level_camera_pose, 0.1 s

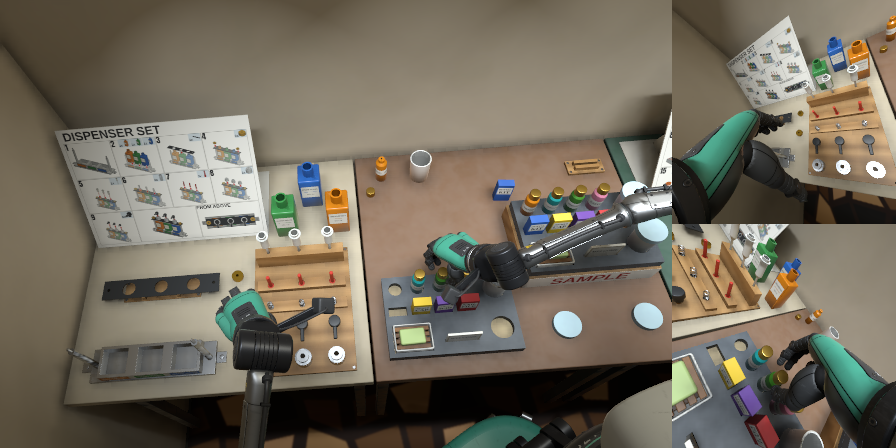R 167 956 429, -2 100 0, -56 -1 83, 32, tips 15 23 124, 24 70 125, 6 71 125, -10 41 63, -22 40 57. L -174 815 271, -1 100 0, 53 1 -85, 96, tips 15 12 123, 21 -106 124, 4 -106 125, -13 -107 122, -28 -104 102. Base. Camera 1056, -5 87 50, 100 6 0
R542739357498600500444499583032t500500500i500500500m500500500r500500500l500500500 L457704318499600500553501415096t500500500i500500500m500500500r500500500l500500500 B500500500

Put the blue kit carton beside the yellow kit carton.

R542737357498600500444499583032m500500499r500500501l500500501
